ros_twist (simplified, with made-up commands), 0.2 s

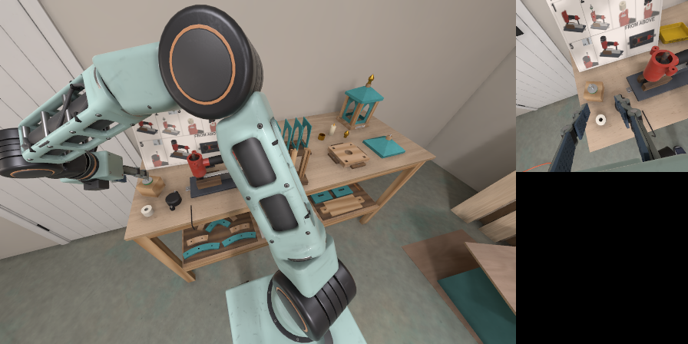R 474 390 203, 57 -5 -82, -9 -100 0, 58. Base. Camera -4 111 616, 66 -20 -72, -30 -96 0

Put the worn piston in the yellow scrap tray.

twist: {linear: {x: 0.065, y: -0.217, z: 0.121}, angular: {x: -0.01, y: 0.05, z: 0.13}}
gripper: {position: 0.058}
cmd_vel: {linear: {x: 0.000, y: 0.000}, angular: {z: 0.00}}
